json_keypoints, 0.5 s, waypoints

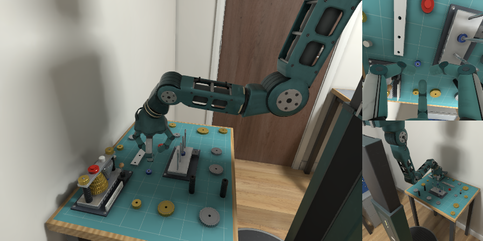R 466 10 67, -1 0 -100, -94 34 1, 30, tips 0 -24 136, 21 12 136, -20 11 136. Base. Camera 287 497 461, 16 -87 -47, -98 -20 3
{"arm": {"points": [466.7, 10.6, 187.4, 489.3, 1.8, 67.2, 442.0, 18.6, 67.6], "thumb": [0.0, -23.7, 136.4], "index": [20.5, 11.8, 136.0], "middle": [-19.7, 11.4, 136.4]}, "base": [0.0, 0.0, 0.000]}

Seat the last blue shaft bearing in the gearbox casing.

{"arm": {"points": [478.1, 23.1, 136.9, 503.0, 20.3, 16.9, 453.4, 25.1, 16.9], "index": [20.5, 12.1, 135.9], "middle": [-19.2, 10.9, 136.2]}, "base": [-0.1, 0.0, 0.001]}
